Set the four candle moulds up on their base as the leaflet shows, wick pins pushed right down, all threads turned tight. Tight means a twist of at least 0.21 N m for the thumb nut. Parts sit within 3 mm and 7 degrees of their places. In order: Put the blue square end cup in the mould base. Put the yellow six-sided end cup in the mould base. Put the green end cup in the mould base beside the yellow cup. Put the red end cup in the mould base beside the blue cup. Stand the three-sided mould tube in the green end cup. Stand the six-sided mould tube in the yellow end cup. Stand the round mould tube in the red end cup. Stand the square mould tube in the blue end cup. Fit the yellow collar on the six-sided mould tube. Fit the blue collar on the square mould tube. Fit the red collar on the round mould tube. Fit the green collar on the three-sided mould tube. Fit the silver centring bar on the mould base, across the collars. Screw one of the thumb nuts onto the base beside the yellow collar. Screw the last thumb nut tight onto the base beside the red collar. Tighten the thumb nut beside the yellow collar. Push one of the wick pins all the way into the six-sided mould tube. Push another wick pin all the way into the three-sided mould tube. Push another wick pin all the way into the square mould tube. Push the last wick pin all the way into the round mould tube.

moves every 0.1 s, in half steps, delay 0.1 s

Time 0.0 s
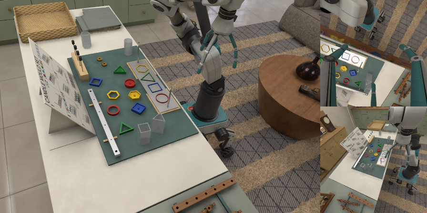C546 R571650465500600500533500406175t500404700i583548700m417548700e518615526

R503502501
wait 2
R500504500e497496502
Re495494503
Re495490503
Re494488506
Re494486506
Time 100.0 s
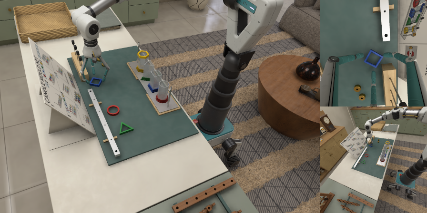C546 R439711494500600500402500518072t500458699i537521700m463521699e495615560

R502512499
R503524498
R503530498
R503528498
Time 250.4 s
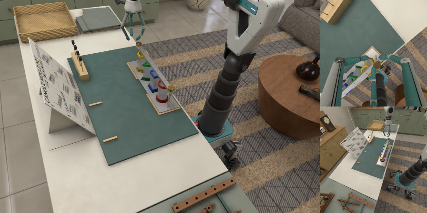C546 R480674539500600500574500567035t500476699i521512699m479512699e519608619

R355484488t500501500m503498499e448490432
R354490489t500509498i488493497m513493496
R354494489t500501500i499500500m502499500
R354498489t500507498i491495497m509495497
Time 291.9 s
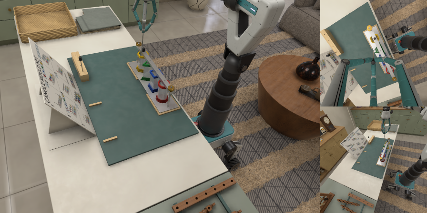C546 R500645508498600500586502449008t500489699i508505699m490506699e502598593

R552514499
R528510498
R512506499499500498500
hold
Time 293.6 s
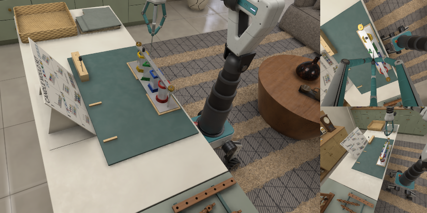C546 R508647508499600499586500449008t500489699i508505699m490506699e502599593

R503530501
R502520499
R503514498
R503512498
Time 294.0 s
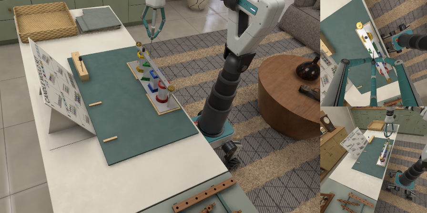C546 R508653508500600497586499449008t500489699i508505699m490506699e504602596

R504512499t500510497m518492493
hold
hold
R502504499
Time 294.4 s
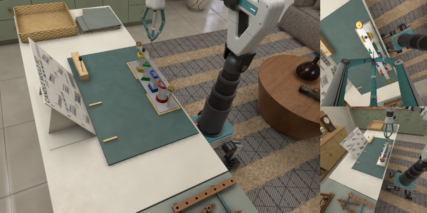C546 R508654508500600497586499449008t500489699i508505699m490506699e504602596

hold
hold
R503522498t500514495i478489490m522488490
R504544499t500515494i477489489m524488489
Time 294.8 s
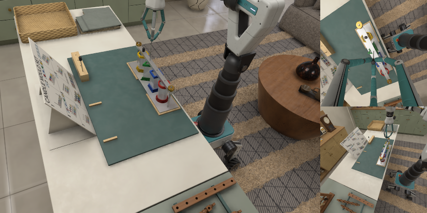C546 R508654508500600497586499449008t500489699i508505699m490506699e504603596

R504568499m524487489
R502584499
R502596499
R502598499
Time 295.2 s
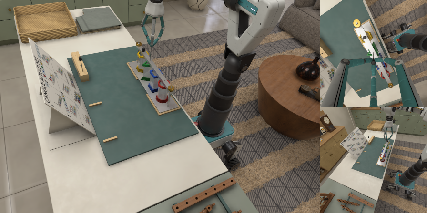C546 R508664508500600497586499449008t500490698i508505699m490506699e504606597

R503596501e508526516
R503588501
R503572501
R503558501
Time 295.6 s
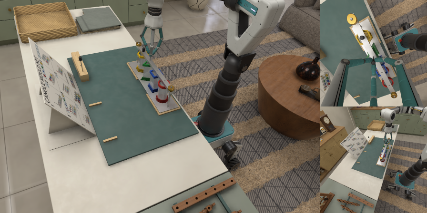C546 R508677508500600497586499449008t500490698i508505699m490506699e505611598

R503546501
R503540501
R503530501
hold
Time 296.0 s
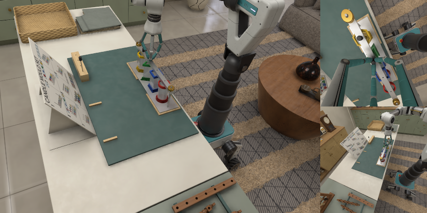C546 R508683508500600497586499449008t500489698i508505699m490506699e505613599

R502516499
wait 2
R502510499
R502504499t500511497i482492493m518491493
Rt500504499i494497498m506497498
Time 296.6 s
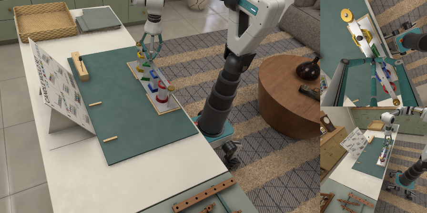C546 R508683508500600496586499449008t500489698i508505699m490506699e505613599

R502504499t500499500i501500500m499500500
Rt500499500i501500500m499500500
Rt500498500i501501500m499501500
Rt500498500i501501500m499501500
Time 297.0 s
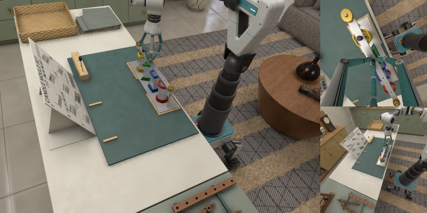C546 R508684508500600497586499449012t500488698i510505699m488507699e505614599

Rt500495500i505503500m496503500
Rt500495501i506504500m496502500
Ri505503500
Rt500498501m498501500
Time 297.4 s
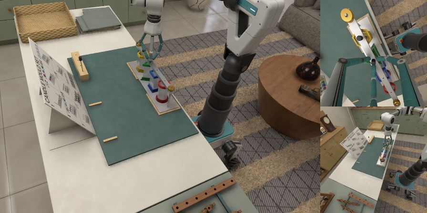C546 R508684508500600497586499449023t500482699i515509699m485509699e505614598

R503496498
R502478499
R497456499
R471442495
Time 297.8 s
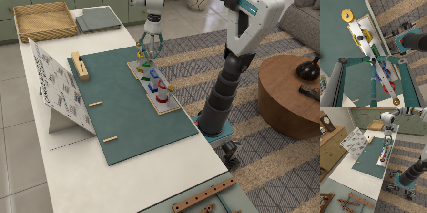C546 R507682508500600497586499449025t500481699i516510699m483510699e505613598

R438440493
R404450489503500501500
R384462488
R374476487
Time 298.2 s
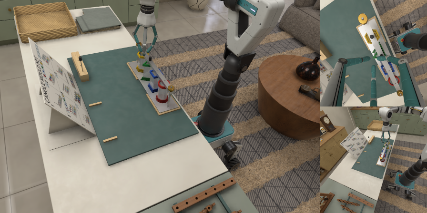C546 R497673507500600497586499449025t500481699i516510699m483510699e504610597

R370484485e485484467
R369490486501500502500
R366494486
R367498487
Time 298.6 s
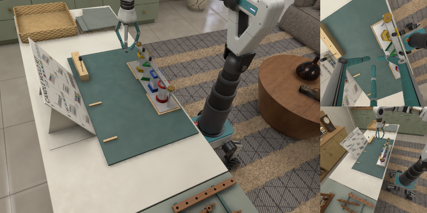C546 R476670505500600498586499449025t500481699i516510699m483510699e502608592

R366502486501500502500
R367504487
R366508486502500503500
R367512487
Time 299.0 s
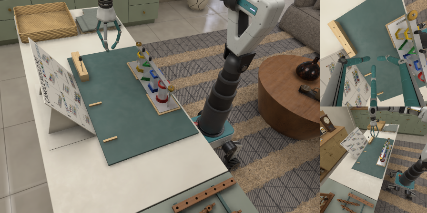C546 R454670503501600499586499449025t500481699i516510699m483510699e498608583

R369518486
R374526487
R384534488
R411542492502500503500
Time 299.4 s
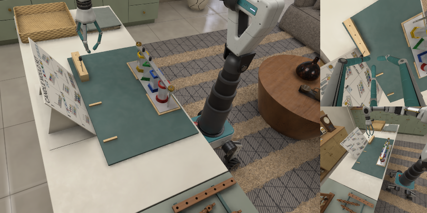C546 R433673501501600499586499449025t500481699i516510699m483510699e495607568

R441546494
R469536497
hold
hold
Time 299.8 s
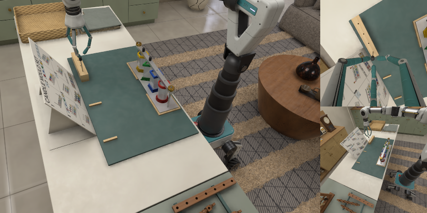C546 R423679501500600500586500449025t500481699i516510699m483510699e494609556

hold
hold
R504514499
R504528499
R504536499499500498500
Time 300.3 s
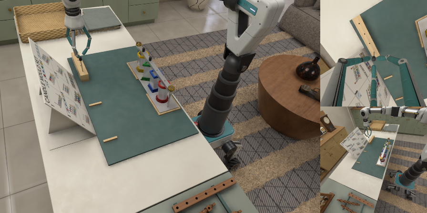C546 R422680501499600500586501449025t500481699i516510699m483510699e494610556

R503534498
R503522498
hold
R504504499
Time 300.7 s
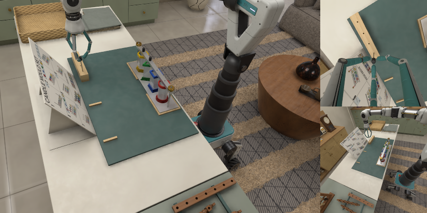C546 R422686501500600500586500449025t500481699i516510699m483510699e494612555

Rt500503500i498499500m502499500
Rt500505500i496498500m504498500
Rt500505500
Rt500505500i496498500m504498500
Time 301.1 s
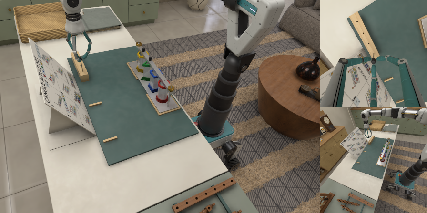C546 R422686501500600500586500449021t500484699i515509699m485509699e494612555

Rt500505500i496498500m504498500
Rt500505500i496498500m504497500
Rt500501500i496497500m504497500
Rt500503499i496497499m504498499
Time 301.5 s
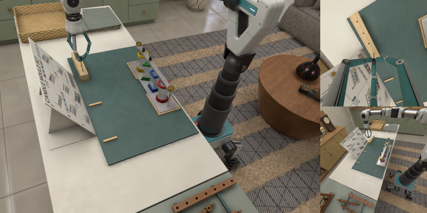C546 R422686501500600500586500449011t500489700i511507700m489507700e494612555

Rt500508497i491494496m509495496
Rt500513495i485492493m515492493
Rt500513495m515491493
hold
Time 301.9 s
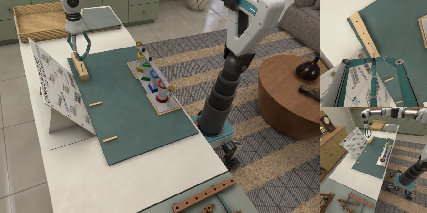C546 R422686501500600500586500449009t500490699i510506699m490506699e494612555

Ri486492494
Rt500511496
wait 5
R503498501
hold
hold
R504474499
R506446501
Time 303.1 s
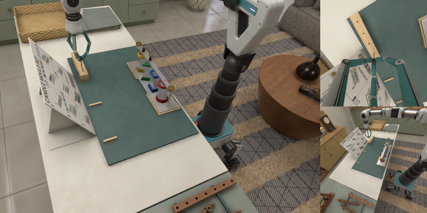C546 R422686501500600500586500449009t500491699i509506699m490506699e494612555

R509410499
R521388498
R549384494
R581394492
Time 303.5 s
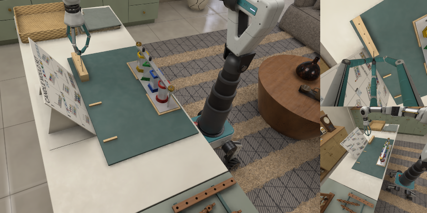C546 R423675501500600499586500449009t500491699i510506699m490506699e494607557

R610412489
R628428487
R637442486
R642450486
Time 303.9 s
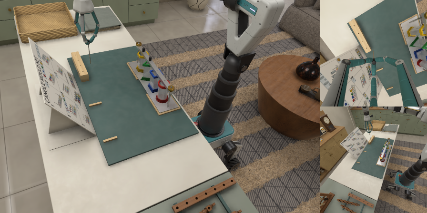C546 R437659499499600499586500449009t500491699i509506699m490506699e495602567

R645456483e510486548
R647462482e509486539
R649468483e508484531
R649472483e507490524
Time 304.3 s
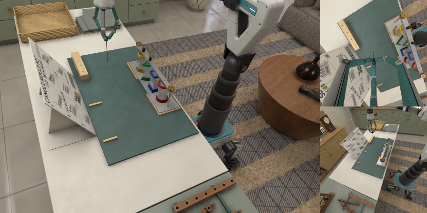C546 R459651496499600499586501449009t500491699i509506699m490506699e496600575

R649474483e504488514
R649478483e505472511
R648482484e504468507
R648484484e503470498
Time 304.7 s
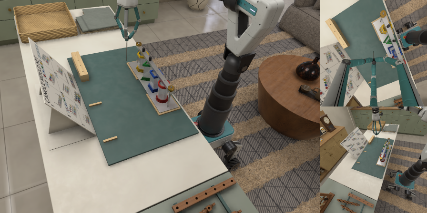C546 R482647493499600499586500449009t500491699i509506699m490506699e497597578

R648488484
R642494486
R618506487
R590516491501500497500i485492493
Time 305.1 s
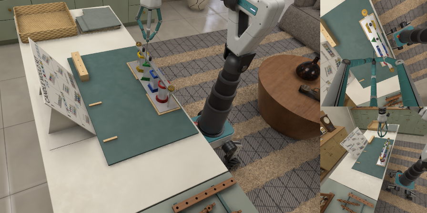C546 R505645491499600499586500449009t500491699i509506699m490506699e497593576

R556516494
hold
hold
hold
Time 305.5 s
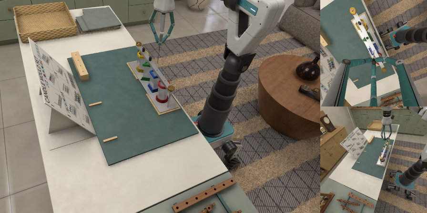C546 R516647489500600500586500449009t500491699i509506699m490506699e497593574

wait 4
R502502499
hold
hold
R502512499498500501500
R503520501494500502500
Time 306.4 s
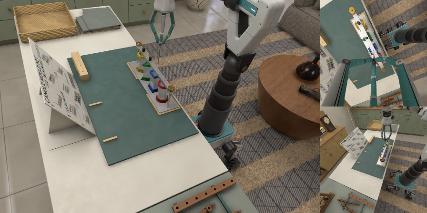C546 R516647489501600500586499449009t500491699i509506699m490506699e497594574

R504528502492500503500
R504530502491500504500
R504526502
R503520501
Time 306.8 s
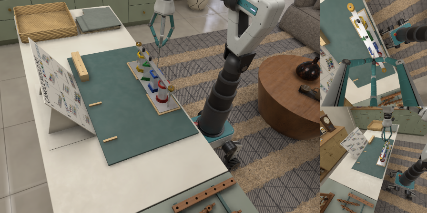C546 R516651489499600496586499449009t500491699i509506699m490506699e497596576

R502516499
R502514499
R502514499
R504512499
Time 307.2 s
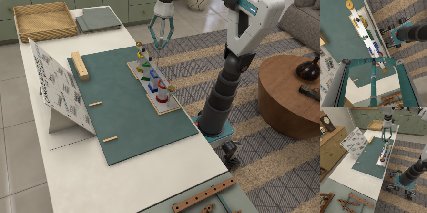C546 R516653489499600495586498449009t500491699i509506699m490506699e497597578

R504510499
hold
hold
R502494499
R502480499
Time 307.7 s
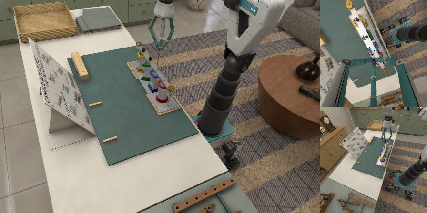C546 R516654489498600494586498449008t500491699i509506698m490506699e497598578

R502468499
R504460499t500510497i486492494m516491493
R504470499
hold
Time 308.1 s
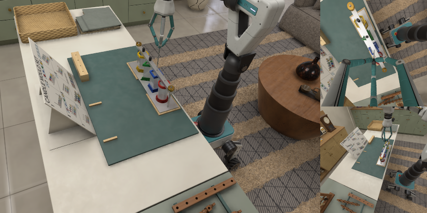C546 R516650490499600495586498449008t500491699i509506699m490506699e497596577

hold
hold
hold
R504516499
R504530499501500502500
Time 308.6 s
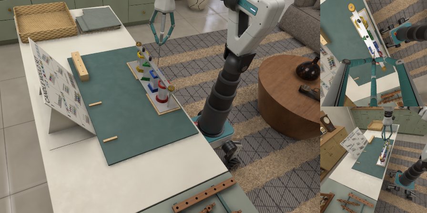C546 R516648490499600494586498449009t500491699i509506699m490506699e497595577

R504534499
R504526499
R504518499
R504514499
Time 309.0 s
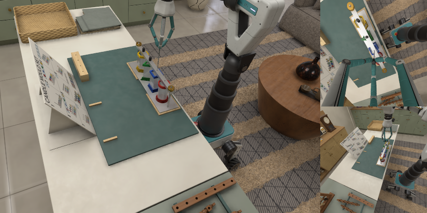C546 R516652490498600495586499449009t500491699i509506699m490506699e497597577

R502514499
R502512499
hold
hold
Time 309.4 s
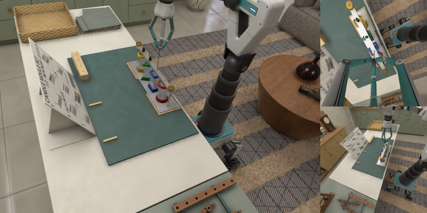C546 R516654490498600495586499449009t500491699i509506699m490506699e497598578

R504504499
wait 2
R502506499
hold
R502506499
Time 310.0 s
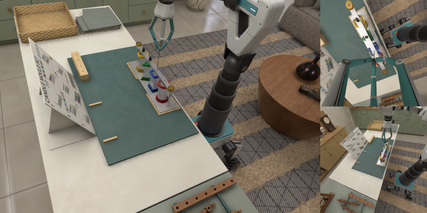C546 R516654490498600495586499449009t500491699i509506699m490506699e497598578

hold
hold
R504522499t500515494i481489492m521488490e503500508
R504544499t500516494i480489492m522487490
R504566499i480489491m522487489
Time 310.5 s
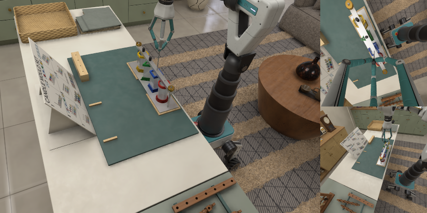C546 R516655490498600495586499449008t500491699i509506698m490506699e497599578

R502584499i479488491
R502594499
R502598499
R502592499
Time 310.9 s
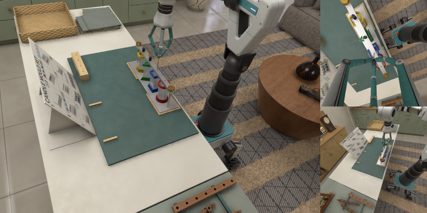C546 R517666490498600495586499449008t500491699i509506698m490506698e497603578

R502584499
R503570501
R503558501
R503546501
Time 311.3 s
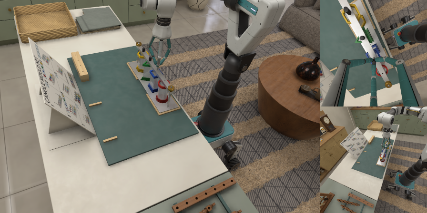C546 R516678490498600495586499449008t500491699i509506698m491506698e497609579

R503540498
R502528499
hold
hold
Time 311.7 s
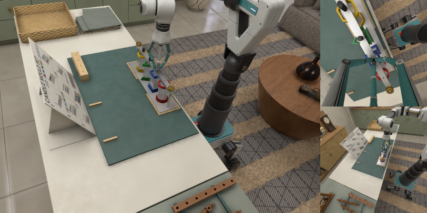C546 R516684490498600495586499449008t500491699i509506698m491506698e497612579

hold
R502510499
R502504499t500512496i484492494m516490493
Rt500504499i495497498m506496498
Rt500499500i501500500m499500500
Rt500498500i501500500m499500500
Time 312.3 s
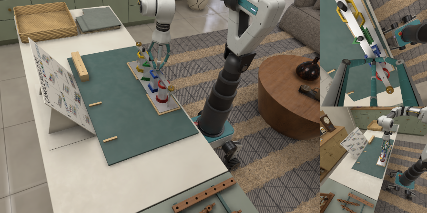C546 R516683490498600495586499449009t500491699i509506698m490506698e497612579

Rt500498500i501501500m499501500
Rt500498500i501501500m499501500
R504500499t500493500i505503500m495503500
Rt500493500i506503500m494503500
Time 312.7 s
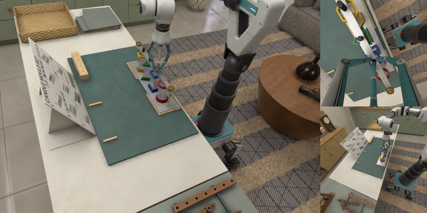C546 R516684490498600495586499449014t500488699i512507699m488508699e497612579

Rt500494501i504502501m496502501
hold
R503498498
R502482499t500499500e501480504
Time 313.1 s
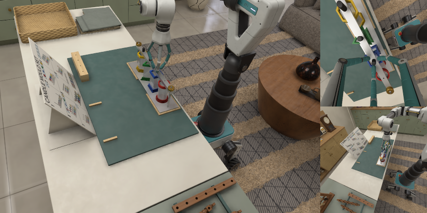C546 R516684490498600495586499449026t500481700i517510700m483510699e497612579

R502462499503500501500t500497500i502501500m498501500
R502436499506500498500t500492500i507504500m493504500
R502422496509500496500t500487500i512507500m489506500
R502422496t500487500i512507500m488507500
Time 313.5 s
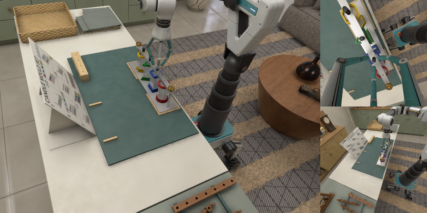C546 R516677490498600497586500449037t500475700i521512700m479513700e497609578

R502434496t500491500
R503456498i504502500m496502500
hold
hold
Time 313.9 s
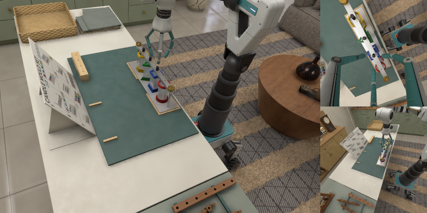C546 R516667490500600499586500449059t500464700i531518700m469518700e496604576

hold
hold
hold
B494500500
B483500500
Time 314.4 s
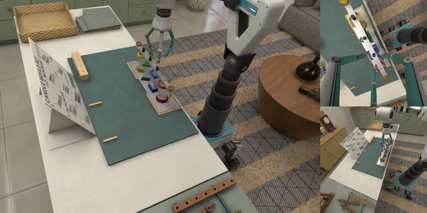C546 R516667490500600499586500449060t500464700i531518700m469518700e496603576

B471500500
R509498503 B460500500
B451500500
B443500500
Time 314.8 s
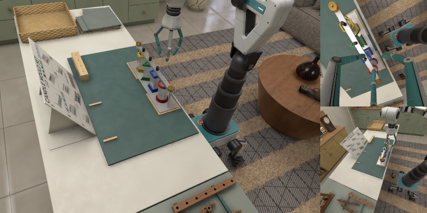C546 R529667496500600499586500449060t500464700i531518700m469518700e506603581

B438500500
B435500500
B434500499
B436500499
